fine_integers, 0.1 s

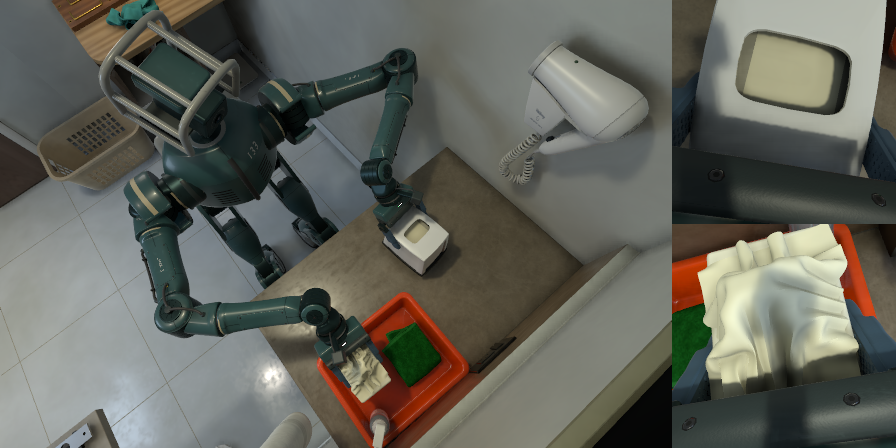R 684 -71 151, 72 -5 -69, -7 -100 0, 80. L 504 259 123, 59 6 -81, 9 -100 0, 105. Base. Camera 701 -39 1047, -35 16 -92, 64 76 -11
68384,-7115,15120,28567,-952,12299,8043,50371,25898,12337,-29550,-1360,-9622,10489,0,0,0

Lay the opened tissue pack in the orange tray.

68382,-7148,15131,28562,-959,12306,7711,53918,30509,12337,-29455,-1742,-9591,9000,-6,5,0
